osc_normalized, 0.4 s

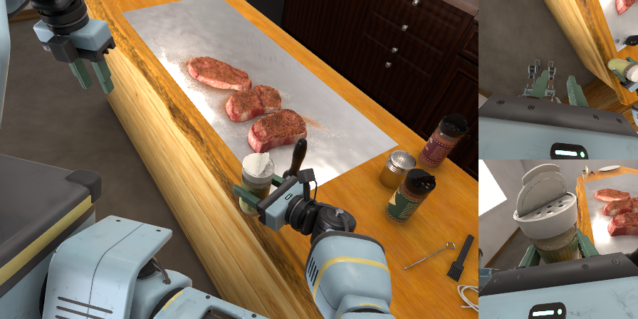R 373 -382 141, 51 83 -22, 85 -52 0, 61. L 375 -71 329, 7 -10 -99, -10 -99 9, 37. Camera -96 -426 743, 65 10 -75, 23 -97 7

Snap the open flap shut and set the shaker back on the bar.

[0.094, 0.577, 0.001, 0.016, -0.002, 0.267, 0.08, 0.070, -0.221, -0.068, -0.203, -0.165, -0.190, 1.00]
